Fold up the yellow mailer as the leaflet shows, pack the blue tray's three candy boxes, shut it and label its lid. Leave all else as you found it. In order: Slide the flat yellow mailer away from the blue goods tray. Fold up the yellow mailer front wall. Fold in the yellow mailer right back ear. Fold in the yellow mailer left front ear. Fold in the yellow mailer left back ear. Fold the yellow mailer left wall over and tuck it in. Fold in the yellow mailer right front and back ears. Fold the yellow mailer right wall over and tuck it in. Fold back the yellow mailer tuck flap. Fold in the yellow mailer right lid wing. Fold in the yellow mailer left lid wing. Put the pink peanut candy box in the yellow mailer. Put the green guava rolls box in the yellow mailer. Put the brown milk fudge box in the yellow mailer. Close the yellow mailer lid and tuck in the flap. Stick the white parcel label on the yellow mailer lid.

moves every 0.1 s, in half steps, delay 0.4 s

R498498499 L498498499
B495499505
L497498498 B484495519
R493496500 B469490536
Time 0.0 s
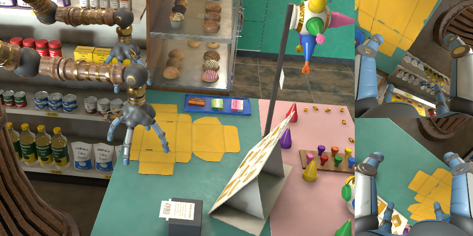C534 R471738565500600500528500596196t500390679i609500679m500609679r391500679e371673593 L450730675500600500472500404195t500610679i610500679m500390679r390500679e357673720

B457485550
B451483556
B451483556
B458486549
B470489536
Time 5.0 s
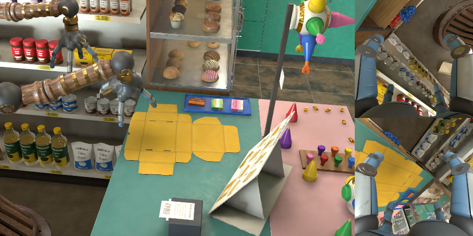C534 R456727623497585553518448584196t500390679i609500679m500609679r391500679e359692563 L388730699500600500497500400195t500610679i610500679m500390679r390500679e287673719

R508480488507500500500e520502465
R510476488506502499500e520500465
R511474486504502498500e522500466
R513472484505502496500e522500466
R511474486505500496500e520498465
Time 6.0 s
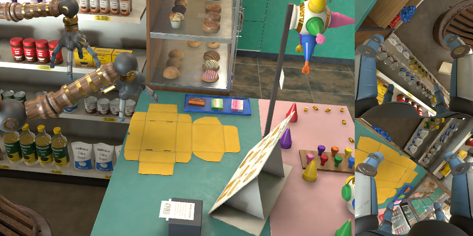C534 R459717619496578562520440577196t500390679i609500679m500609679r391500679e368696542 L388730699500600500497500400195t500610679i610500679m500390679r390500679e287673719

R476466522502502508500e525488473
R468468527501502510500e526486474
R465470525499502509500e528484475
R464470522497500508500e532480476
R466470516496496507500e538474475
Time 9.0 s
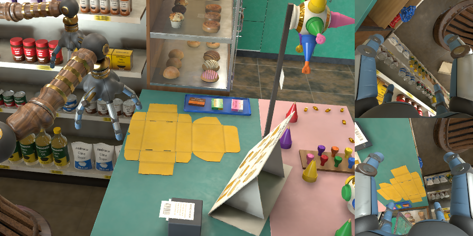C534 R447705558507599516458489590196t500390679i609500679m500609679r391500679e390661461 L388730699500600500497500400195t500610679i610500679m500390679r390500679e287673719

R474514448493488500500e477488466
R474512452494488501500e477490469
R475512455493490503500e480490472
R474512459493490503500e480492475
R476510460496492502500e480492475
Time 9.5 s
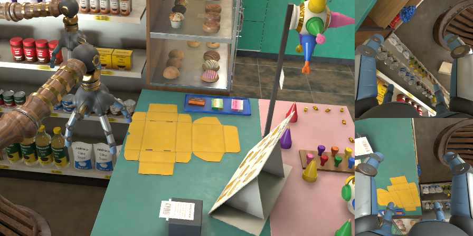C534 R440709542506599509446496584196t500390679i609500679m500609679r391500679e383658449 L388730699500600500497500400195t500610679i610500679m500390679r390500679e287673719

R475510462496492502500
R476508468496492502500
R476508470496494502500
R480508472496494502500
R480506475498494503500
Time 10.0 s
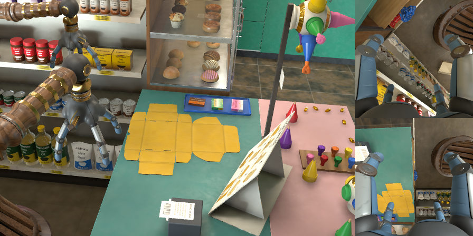C534 R434713530504600504439499579196t500390679i609500679m500609679r391500679e376655440 L388730699500600500497500400195t500610679i610500679m500390679r390500679e287673719

R483506479498494503500
R485504483
R485504486497496501500e495490492
R487504487
R490502489499498502500
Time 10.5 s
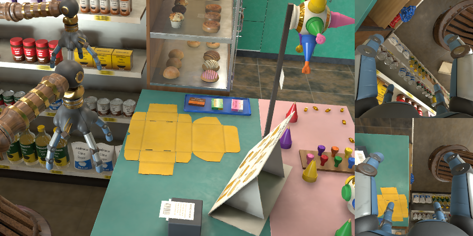C534 R428715522501600502434500575196t500390679i609500679m500609679r391500679e370654435 L388730699500600500497500400195t500610679i610500679m500390679r390500679e287673719

R493500493
hold
hold
hold
hold
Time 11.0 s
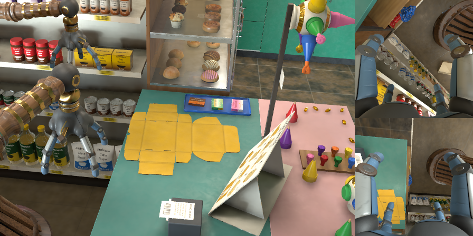C534 R425716519500600500431500573196t500390679i609500679m500609679r391500679e368653432 L388730699500600500497500400195t500610679i610500679m500390679r390500679e287673719

hold
R495498497
hold
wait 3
L498500496
L497500493
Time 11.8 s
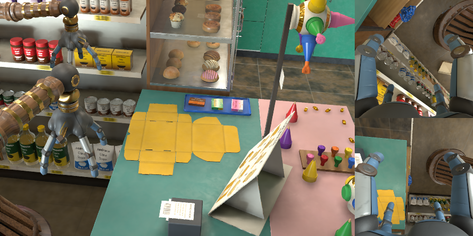C534 R425716519500600500431500573196t500390679i609500679m500609679r391500679e367653432 L388730699500600500497500400195t500610679i610500679m500390679r390500679e287673719

L498502492498500499500
L498504489
L498506484496502499500
L499508480
L498510477496502499500e503518485
L498510475494502498500e502520482
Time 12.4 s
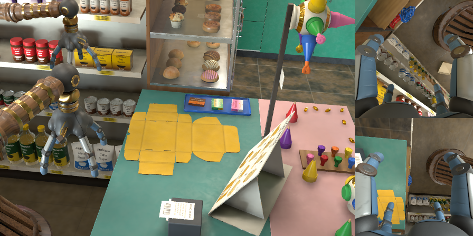C534 R425716519500600500431500573196t500390679i609500679m500609679r391500679e367653432 L388731698500600499497499400195t500610679i610500679m500390679r390500679e287674718

L498512470494502498500e502522482
L499512466494504498500e505522482
L501512462494504498500e504522479
L500514460491504499500e506524476
L502514456491504499500e505526474
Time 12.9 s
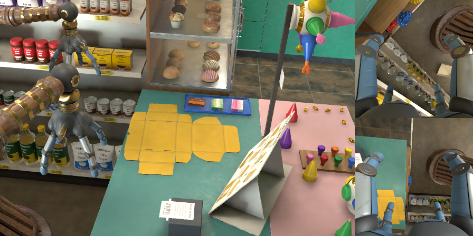C534 R425716519500600500431500573196t500390679i609500679m500609679r391500679e367653432 L388734692501600494495494400195t500610679i610500679m500390679r390500679e286677715

L504514453492504497500e506526473
L504512450491504496500e505528470
L504512446489504498500e505530467
L505510441488504497500e508530465
L507510438489506495500e508530462
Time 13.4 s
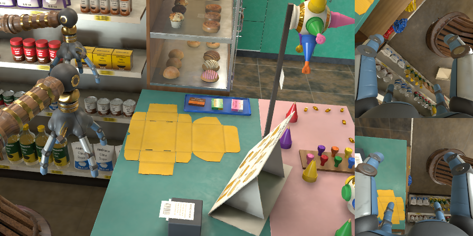C534 R425716519500600500431500573196t500390679i609500679m500609679r391500679e367653432 L389738680502599487491487401195t500610679i610500679m500390679r390500679e287684709

L511508436489506495500e510532459
L513504432487506494500e513532458
L514502431487506494500e512532455
L516500427488506492500e514534452
L519496424487508491500e516532450
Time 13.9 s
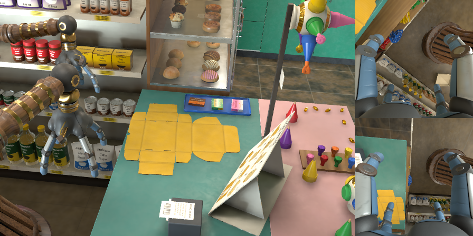C534 R425716519500600500431500573196t500390679i609500679m500609679r391500679e367653432 L392741663504597477486478404195t500610679i610500679m500390679r390500679e287692699

L520492422487508491500e517532449
L521488420487506491500e520530447
L524484420485506490500e523530443
L528480420485506490500e524528441
L528476420486506489500e526528438
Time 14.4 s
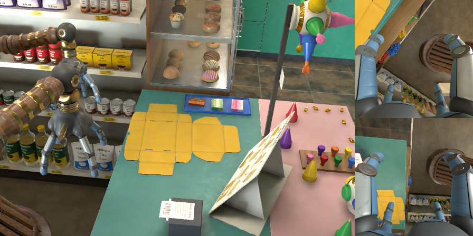C534 R425716519500600500431500573196t500390679i609500679m500609679r391500679e367653432 L397741643509593465478467408195t500610679i610500679m500390679r390500679e291700687

L530474421484506487500e525526435
L532470425484504487500e528524435
L535466432486502489500e529520433
L534468444488500490500e529516438
L531472460489498491500e523512446
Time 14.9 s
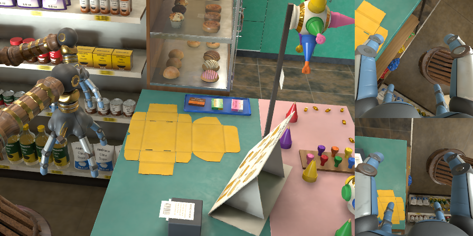C534 R425716519500600500431500573196t500390679i609500679m500609679r391500679e367653432 L405736620515586452469458415195t500610679i610500679m500390679r390500679e296708671

L525478476493496493500e519510455
L525482488493494496500e518508462
L523484494495494497500e517506466
L523486498495494497500e517504470
L525486502495492497500e517504473
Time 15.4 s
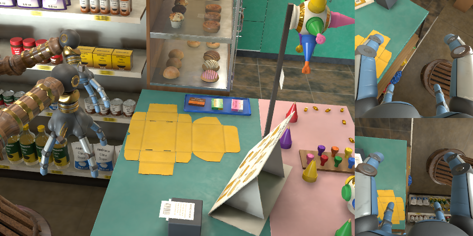C534 R425716518500600500431500573196t500390679i609500679m500609679r391500679e367653432 L415728604523578442464452420195t500610679i610500679m500390679r390500679e303713654

L526486505497492498500e520504473
L527486506498492496500e522504474
L528484509498492496500e522502476
L528482509498494496500e526502479
L529480507498494496500e529502481
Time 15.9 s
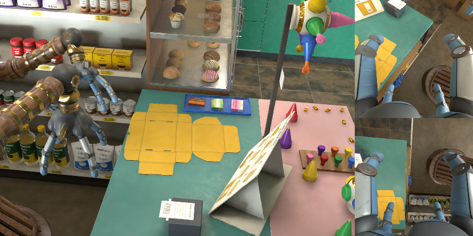C534 R425716518500600500431500573196t500390679i609500679m500609679r391500679e367653432 L423724602529575440468449420195t500610679i610500679m500390679r390500679e307715646

L531480504498496496500e533502483
L533476500499498494500e537500484
L535474494500502493500
L535474482500506493500
L537470469503512492500
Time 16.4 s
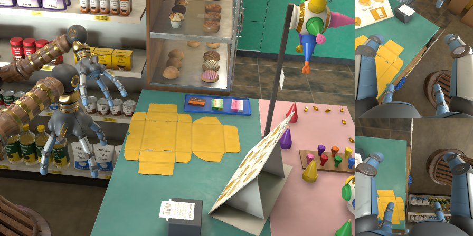C534 R425716518500600500431500573196t500390679i609500679m500609679r391500679e367653432 L432719604535572441471448420195t500610679i610500679m500390679r390500679e313715640

L535466461507518490500e565492492
L532466454507522490500e567490500
L533466450509528489500e575486506
L529468452512530489500e578484508
L522474462514526490500e569484511
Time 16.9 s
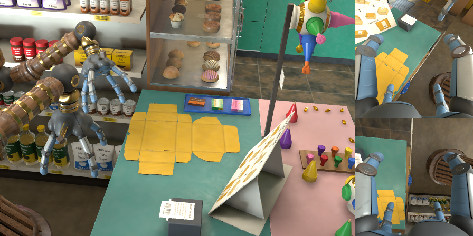C534 R425716518500600500431500573196t500390679i609500679m500609679r391500679e367653432 L442711598536571439463451421195t500610679i610500679m500390679r390500679e326715636

L520480470514524493500e566482516
L517484478517526492500e562478522
L515488484519524493500e560476525
L513494492519522493500e555476529
L509500497520524494500e553476532
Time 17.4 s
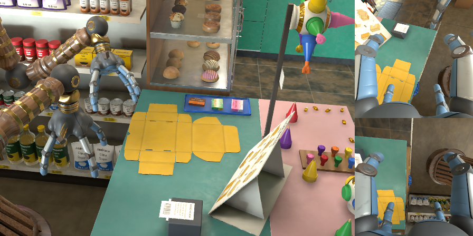C534 R425716518500600500431500573196t500390679i609500679m500609679r391500679e367653432 L450705587528574439442463428195t500610679i610500679m500390679r390500679e344712637

L507502500522524495500e553474532
L504502501522524495500e550472533
L502502501522526495500e548470536
L501500503522528493500e547468538
L499496504520530491500e545466541
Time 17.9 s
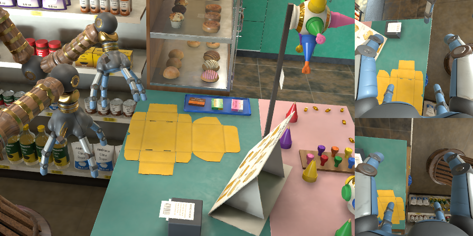C534 R425716518500600500431500573196t500390679i609500679m500609679r391500679e367653432 L454703583519585450422481440195t500610679i610500679m500390679r390500679e359705644

L497490505519532489500e544464543
L497486508516536487500e540464545
L496484509514536485500e536462547
L494484513513536487500e532460550
L492486519512536489500e527460551
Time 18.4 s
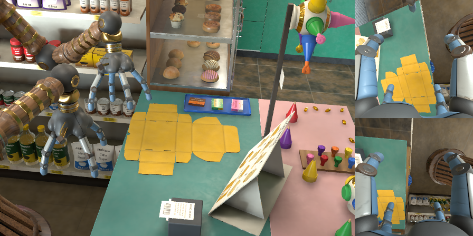C534 R425716518500600500431500573196t500390679i609500679m500609679r391500679e367653432 L455704583513593465408499461195t500610679i610500679m500390679r390500679e371697654

L490490522512534489500e523462553
L486494525511534490500e518462552
L484498528512532493500e514462552
L482502531513530494500e511462553
L479508532512530496500e508464550
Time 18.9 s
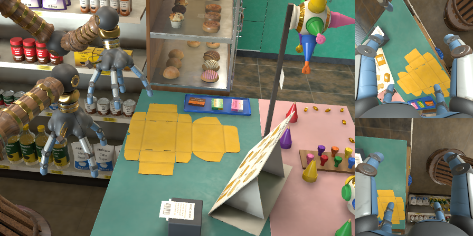C534 R425716518500600500431500573196t500390679i609500679m500609679r391500679e367653432 L454701587515595474401515496195t500610679i610500679m500390679r390500679e380688668

L477510535511528498500e504466548
L476512537512526500500e501466546
L474514536512524500500e500466543
L474516536511522502500e500468540
L473518537509522504500e498470539
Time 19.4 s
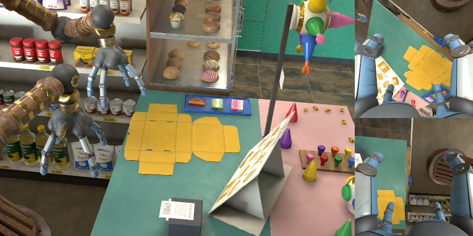C534 R425716518500600500431500573196t500390679i609500679m500609679r391500679e367653432 L449702595515597481406520528195t500610679i610500679m500390679r390500679e382678683

L473516537509520504500e496470536
L472516536509518504500e495472533
L473518535509518504500e495474530
L474516533508516505500e496474528
L473514530506514506500e495476526
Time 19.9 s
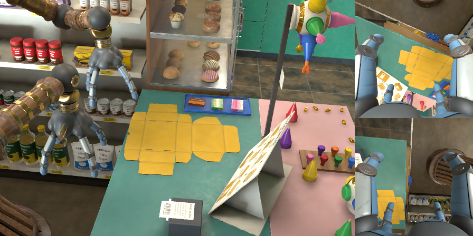C534 R425716519500600500431500573196t500390679i609500679m500609679r391500679e367653432 L442707605511599489415515551195t500610679i610500679m500390679r390500679e381669696

L475514531506512506500e495480523
L476514530506510506500e494482520
L478512526507510504500e496482517
L480510520505510503500e496486514
L482508520502508504500e497486512
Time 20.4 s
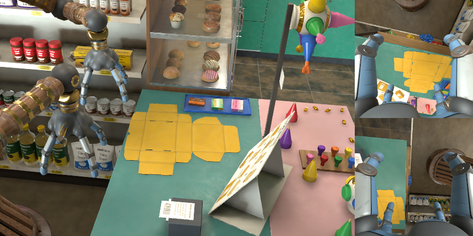C534 R425716519500600500431500573196t500390679i609500679m500609679r391500679e367653432 L435712615506600495424508564195t500610679i610500679m500390679r390500679e378662706

L485506516502506504500e498488511
L487504513502504504500e501492506
L491504511503502502500e501494503
L493502507502502501500e501496503
L493500503
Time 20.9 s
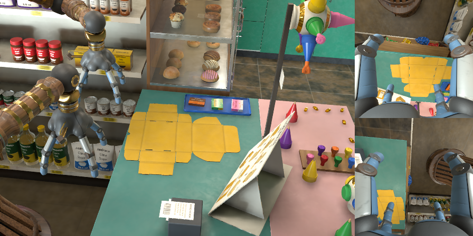C534 R425716519500600500431500573196t500390679i609500679m500609679r391500679e367653432 L430715622502600499430502571195t500610679i610500679m500390679r390500679e376658711

hold
hold
hold
hold
L497498501
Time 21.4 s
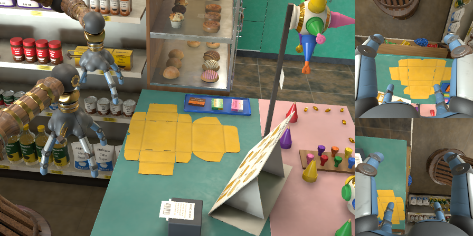C534 R425716519500600500431500573196t500390679i609500679m500609679r391500679e367653432 L428716624500600500431500573195t500610679i610500679m500390679r390500679e375656713

L494498501
hold
L497498501
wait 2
R540498533501500496500t500503500i497500500m500497500r503500500 L538498522498500496500t500497500i497500500m500503500r503500500
R582496568504500491500t500509500i491500500m500491500r509500500 L578500546497500491500t500491500i491500500m500509500r509500500
R599496583505500489500t500512500i488500500m500488500r512500500 L593502558495500490500t500488500i488500500m500512500r512500500
R599498583506500487500t500510500i489500500m500489500r511500500 L593500558493500488500t500490500i489500500m500511500r511500500e497482512
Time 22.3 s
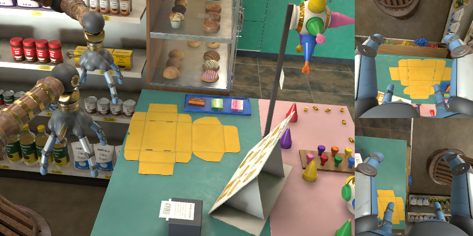C534 R425716519500600500431500573196t500390679i609500679m500609679r391500679e367653432 L428716624500600500431500573195t500610679i610500679m500390679r390500679e375656713

R595496581506500487500t500507500i489500500m500489500r511500500 L590498556494500487500t500493500i489500500m500511500r511500500e500482512
R593494577504500486500t500505500i489500500m500489500r511500500 L588498555494500487500t500495500i489500500m500511500r511500500e501490506
R594494576505500484500t500505500i489500500m500489500r511500500 L589498553494500487500t500495500i489500500m500511500r511500500e504494501
R596494577507500486500t500506500i489500500m500489500r511500500 L591498554494500487500t500494500i489500500m500511500r511500500e508492498
R596496577507500486500t500508500i496500500m500496500r504500500 L591498554494500487500t500493500i489500500m500511500r511500500e513492494
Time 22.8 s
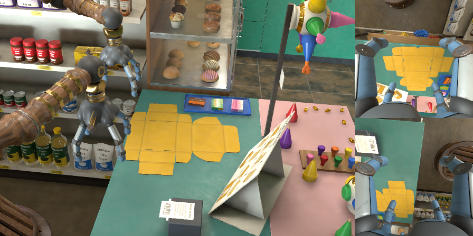C534 R448716537508600504431502573173t500403679i596500679m500596679r404500679e383653446 L450716636508600496432508573174t500597679i596500679m500404679r404500679e374653716

R595498578505500484500t500508500i496500500m500496500r504500500 L591498554494498487500t500492500i489500500m500511500r511500500e518494490
R593496577505500484500t500509500i497500500m500497500r503500500 L589500553494498487500t500491500i489500500m500511500r511500500e520494487
R594494576507502486500t500503500i489500500m500489500r511500500 L589498553495500485500t500491500i488500500m500512500r512500500e525494483
R595494574507502486500t500498500i499500500m500499500r501500500 L589498553497500486500t500491500i488500500m500512500r512500500e530492479
R594496576505500484500t500501500i501500500m500501500r499500500 L589498551497500486500t500491500i488500500m500512500r512500500e532492476
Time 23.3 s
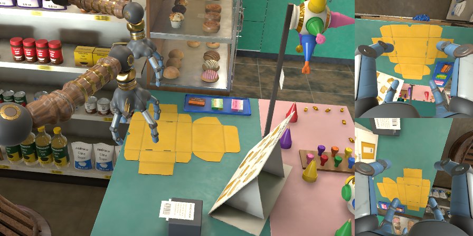C534 R473715557517598508432506573151t500412679i582500679m500582679r418500679e400650466 L473716650517598490434518572150t500589679i581500679m500419679r419500679e376650716

R594496576505500484500 L589498551495498485500t500491500i488500500m500512500r512500500e537492472
R592494574505500484500 L588498552494498487500t500489500i488500500m500512500r512500500e541490467
R587494571507500486500 L584498550496500488500t500488500i495500500m500505500r505500500
R582494568506500487500 L578498546496500488500t500488500i495500500m500505500r505500500
R555496543502502489500 L552496529t500488500
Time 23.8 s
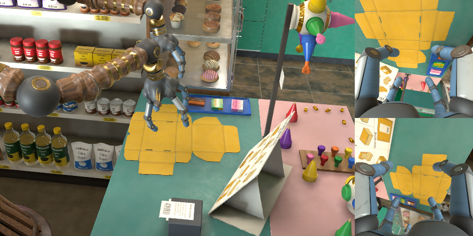C534 R503715581528595512433510574142t500418679i579500679m500579679r421500679e412645491 L502717666528595485436530571116t500573679i563500679m500437679r437500679e382647712

R519494515503502492500 L517496511502498494500t500496499i491500498m500509498r509500498
L499494497t500499500i499500500m500501500r501500500
Lt500498500
R495498497
Lt500497500
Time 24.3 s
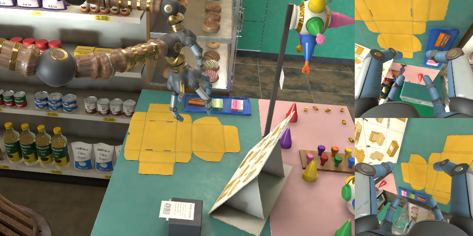C534 R524715598536592515434513574141t500420679i580500679m500580679r420500679e417638520 L522717678535592481439538570089t500555679i553500679m500447679r447500679e392644704

hold
R497500501 L498500499
hold
hold
L497496498
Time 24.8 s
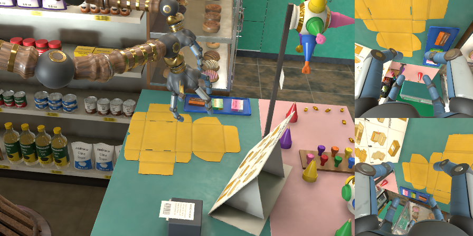C534 R523714598537591516435514574141t500420679i580500679m500580679r420500679e416639519 L522717678536591482439538570085t500553679i552500679m500448679r448500679e392645704

hold
L497498498
R497506501e501500520 L497506498e512504489
R497516498e502512518 L497516498e512514489
R497528498e501526517 L498526496e512528489
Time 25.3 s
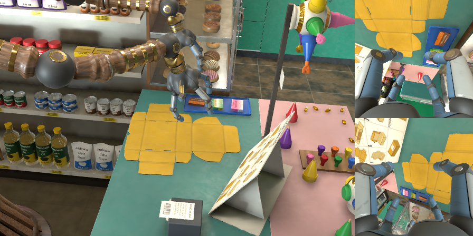C534 R523715598537591516435514574141t500420679i580500679m500580679r420500679e417639519 L522717678536591482439538570085t500553679i552500679m500448679r448500679e392645704

R498536496e501536517 L498536496e510538488
R497546498e499542521 L497546498e511544486
R495544497e500540519 L497544498e510542488
R495538497e499538516 L497538498e510538488
R497530498e499536516 L497530498e509534489
